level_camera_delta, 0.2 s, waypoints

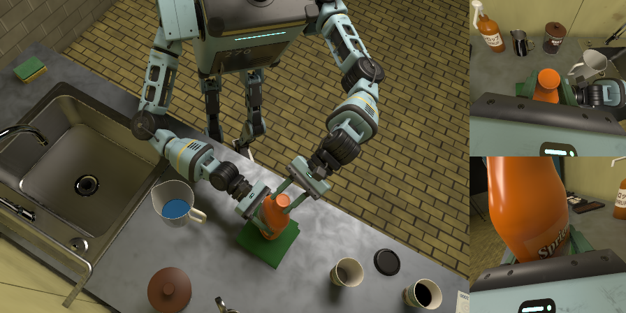R 211 1022 280, 78 10 -62, -63 0 -78, 73. L 193 881 291, -63 57 -52, -64 0 77, 38. Camera 1138, 7 90 43, 100 -8 0

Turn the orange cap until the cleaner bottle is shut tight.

R498503500501500500490 L500500500500498500514
